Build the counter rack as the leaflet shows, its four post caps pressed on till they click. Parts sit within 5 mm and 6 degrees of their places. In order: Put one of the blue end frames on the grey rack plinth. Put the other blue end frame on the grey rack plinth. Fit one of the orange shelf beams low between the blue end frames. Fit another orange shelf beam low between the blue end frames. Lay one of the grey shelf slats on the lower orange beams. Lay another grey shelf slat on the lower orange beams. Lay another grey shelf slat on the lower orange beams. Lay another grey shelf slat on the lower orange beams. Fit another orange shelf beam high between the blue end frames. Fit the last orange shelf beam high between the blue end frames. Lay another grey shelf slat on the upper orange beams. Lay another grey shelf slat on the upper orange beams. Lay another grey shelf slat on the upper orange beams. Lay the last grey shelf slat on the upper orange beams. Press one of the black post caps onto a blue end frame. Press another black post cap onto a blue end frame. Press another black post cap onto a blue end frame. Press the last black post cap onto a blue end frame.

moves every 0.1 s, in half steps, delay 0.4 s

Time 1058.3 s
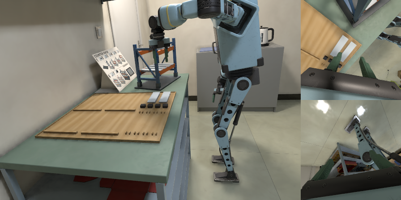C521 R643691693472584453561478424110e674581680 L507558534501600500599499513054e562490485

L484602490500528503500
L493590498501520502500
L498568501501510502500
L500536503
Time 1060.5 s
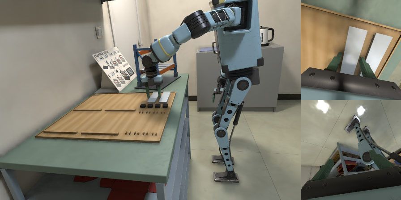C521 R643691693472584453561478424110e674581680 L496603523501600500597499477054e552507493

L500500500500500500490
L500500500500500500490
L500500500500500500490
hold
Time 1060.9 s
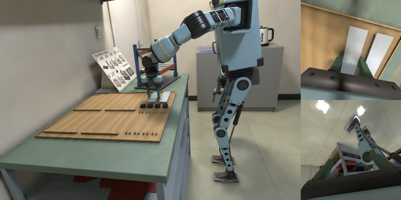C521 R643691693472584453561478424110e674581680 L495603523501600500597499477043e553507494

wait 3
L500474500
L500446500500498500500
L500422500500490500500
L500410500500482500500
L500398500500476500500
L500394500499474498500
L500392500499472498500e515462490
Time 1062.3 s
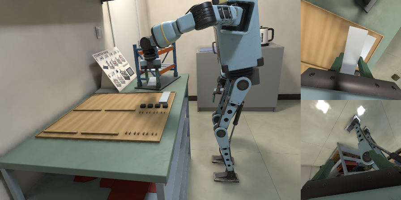C521 R643691693472584453561478424110e674581680 L495573523500600500600500497043e559496487

L502400530500472500500
L504406549500472500500
L505418566499472498500
L507438583499474498500e473456543
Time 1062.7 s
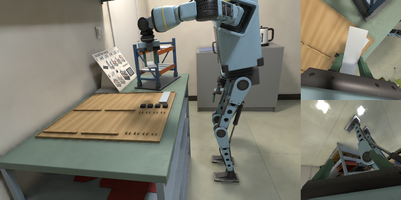C521 R643691693472584453561478424110e674581680 L495553524500600500599500515043e561490486

L507456596500474500500e472460547
L508472603500472500500e468468553
L509486604500472500500e467474557
L509494607501474502500e468476561
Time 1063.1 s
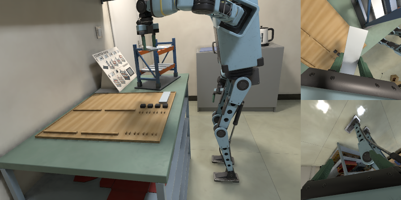C521 R643691693472584453561478424110e674581680 L496532534501600500593499536043e559483491

L507500609501474502500e467478567
L506502607500472500500e468482571
L508504606502472499500e469484575
L509504607501472502500
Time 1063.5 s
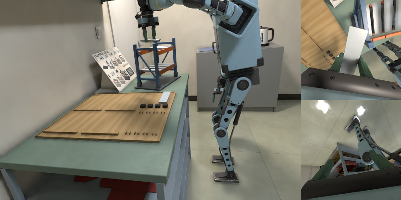C521 R643691693472584453561478424110e674581680 L498525559500600500582500557043e550474506

L509512604501472502500
L508528600501474502500
L506544589500474500500
L502554553500480500500
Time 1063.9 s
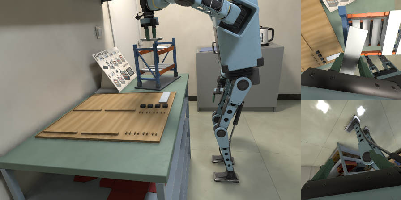C521 R643691693472584453561478424110e674581679 L499526582501600501569499573043e543470523

L501554517503490500500
L500534500503496500500
hold
L500500500
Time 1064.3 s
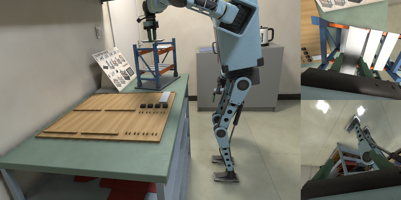C521 R643691693472584453561478424110e674581679 L501533603500600500553500585043e538472537

hold
hold
hold
L502504499
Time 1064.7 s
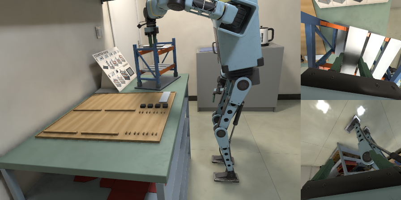C521 R643691693472584453561478424110e674581679 L500539603500600501550499586043e538474537

L502508499
L502512499
L500512500497502500500
L500514500
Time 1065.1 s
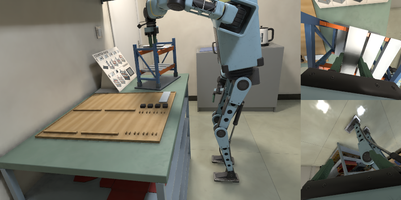C521 R643691693472584453561478424110e674581679 L500539603500600501550499586043e538475537

L500516500500500500500
L500516500e500502500
L500516497e501500502
hold
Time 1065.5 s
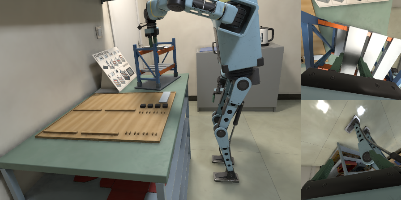C521 R643691693472584453561478424110e674581679 L501542603500600500551499586043e537475537

L500504500
hold
hold
L500502500500500500510
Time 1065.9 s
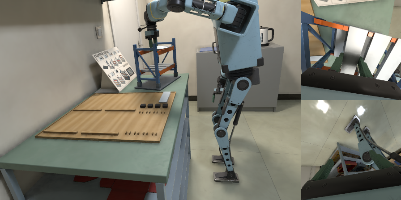C521 R643691693472584453561478424110e674581680 L501545603500600500551499586043e537476537

L500502500500500500506
hold
hold
hold
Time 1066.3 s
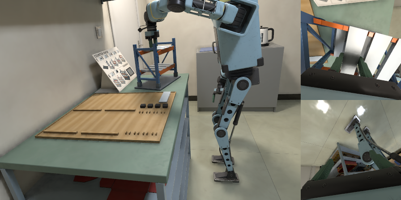C521 R643691693472584453561478424110e674580680 L501545603500600501551499586043e537476537

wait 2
L502474499
L508452491497502500505
L529458463496514501500
L553482435493526501500
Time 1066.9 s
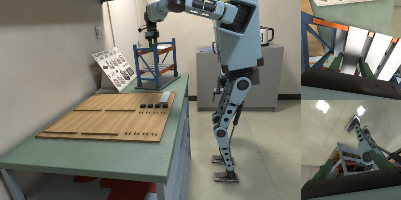C521 R643691693472584453561478424110e674580680 L501546603500600501551499586049e537476537

L564496418490532501500
L567500412489536499500
L565506409489538499500
L562514406489536499500e539502418
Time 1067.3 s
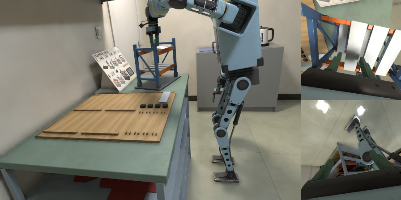C521 R643691693472584453561478424110e674580680 L505538598500600499557501582054e539473533

L553526404489536496500
L540536401488536495500
L524550404488536495500
L508562410489536496500
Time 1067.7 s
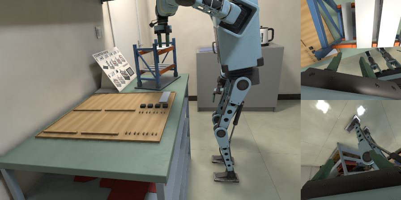C521 R643691693472584453561478424110e674581680 L521539576497599490579508561054e548472511

L493572417488536495500e522540455
L481578424488536495500e516548466
L471582431488536495500e508556475
L465582436488536495500e505556481
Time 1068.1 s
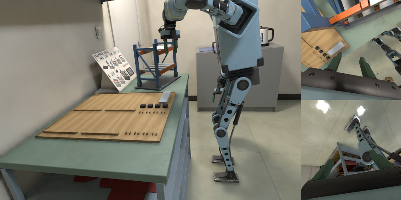C521 R643691693472584453561478424110e674581680 L527548558497599484591510540054e554477498

L463586437488536492500e499554490
L462584438488536492500e498544494
L460584440488534495500e497544497
L464584444489532493500e494542502
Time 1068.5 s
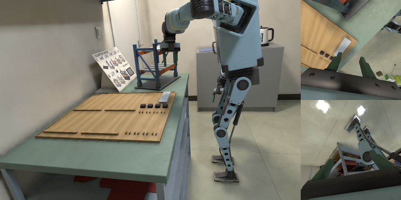C521 R643691693472584453561478424110e674581680 L523565542495597476599508513054e558488490

L473572455493522495500
L484558472496512498500
L494534487e498520501
L497510497
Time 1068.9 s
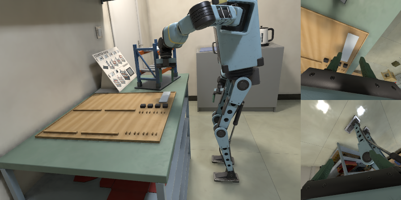C521 R643691693473584453561478424110e674581679 L515584528494595468599502486054e557499488

hold
hold
hold
L499506498
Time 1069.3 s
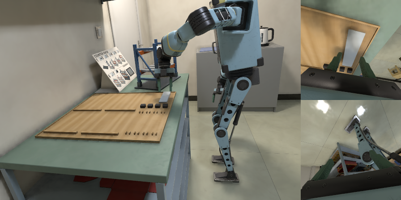C521 R643691693472584453561478424110e674581679 L512594522493594466597499478054e557504489

L496514495501498502500
L498520494
L498520494
L496520493
L498520491
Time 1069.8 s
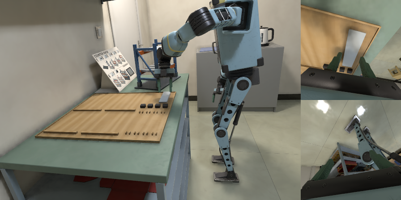C521 R643691693472584453561478424110e674581680 L511596522493594467598500478054e557505489

L499518493
L499516496
L500510497
hold
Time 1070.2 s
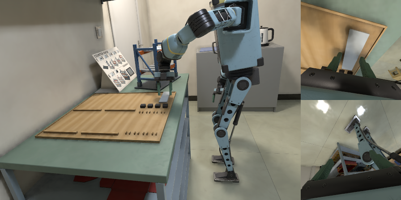C521 R643691693472584453561478424110e674581680 L511600521493594467598500479054e556506489

L500500500
L500500500500500500460
L500500500500500500460
L500500500500500500460
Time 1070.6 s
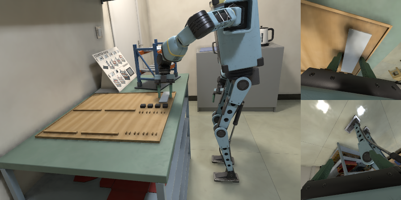C521 R643691693472584453561478424110e674581680 L511602520493594467598500479054e556508490

L500500500500500500490
L500500500500500500490
L500500500500500500490
hold
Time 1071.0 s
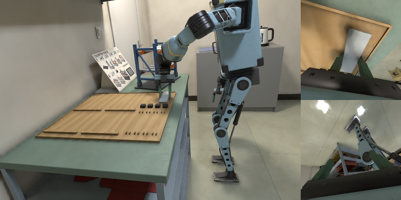C521 R643691693472584453561478424110e674581680 L511602520493594467598500479043e556508490

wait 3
L500474500
L500446500
L500422500503490500500
L501410502504482499500
L501400502504476499500
L502396499503472500500e517466489
L501394502503472500500e512464493
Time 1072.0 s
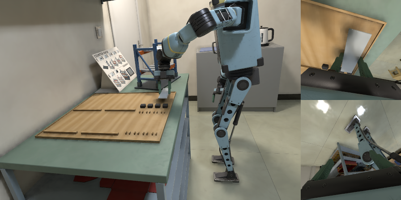C521 R643691693472584453561478424110e674581679 L511592520493594467598501481043e559504487

L499392506503472500500
L499396511502472499500
L495392519502472499500
L493398532502472499500
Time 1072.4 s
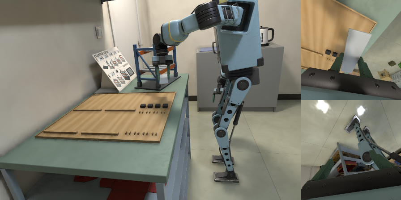C521 R643691693472584453561478424110e674581680 L511573520498595469600501498043e562499484

L489404543502472499500e473456533
L485412557502474499500
L482420569502474499500
L480432579499472498500e458444569
